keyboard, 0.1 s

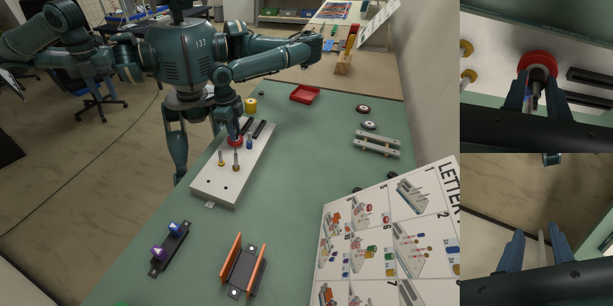R -394 300 577, 1 100 1, 97 -1 23, 33. L -3 457 560, 18 98 -10, 43 1 90, 26. Base. Camera 542, -3 70 71, 100 5 0

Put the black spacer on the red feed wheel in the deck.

L> z5
